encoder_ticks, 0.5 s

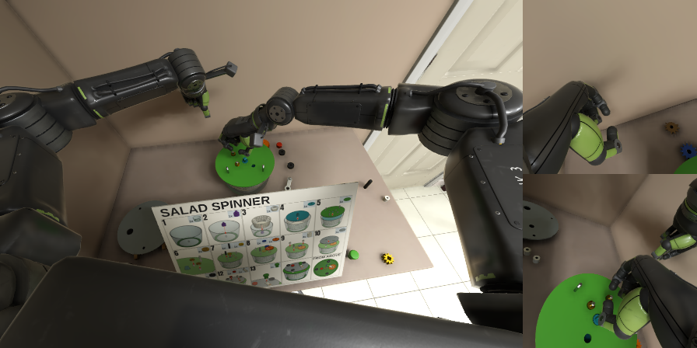R joints 93 9 -106 84 102 -31 -5, 459 145 161, -4 12 -99, 24 96 11, 8, tips 17 31 106, 18 63 108, 7 44 74, -10 40 65, -22 39 59. L joints 84 46 -86 94 49 -81 79, 590 273 192, 1 0 -100, -88 -48 -1, 9, tips 17 -30 106, 18 -65 108, 6 -44 74, -10 -40 66, -22 -39 60. Torso joints 452. Base. Head 9 56. Camera 95 13 609, 55 8 -83, 15 -99 0
3104,2152,838,3009,3207,1691,1988,8,17,31,106,18,63,108,7,44,74,-10,40,65,-22,39,59,3006,2577,1071,3114,2609,1122,2944,9,17,-30,106,18,-65,108,6,-44,74,-10,-40,66,-22,-39,60,452,0,0,2048,2146,2686

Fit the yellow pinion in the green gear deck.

3115,2155,851,3013,3216,1674,1989,12,17,28,111,16,68,114,7,44,73,-10,40,66,-21,39,59,3006,2577,1071,3114,2609,1122,2943,10,17,-29,106,17,-64,108,6,-44,74,-10,-40,66,-22,-39,60,452,0,0,2048,2146,2686
